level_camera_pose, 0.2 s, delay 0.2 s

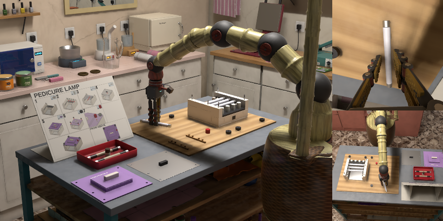R -50 812 2298, 0 100 1, -47 0 -88, 28. Base. Camera 844, 0 31 95, 100 0 0
R487703825500600501453500412028 B500500500

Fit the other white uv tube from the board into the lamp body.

R488703824499600501453500412000
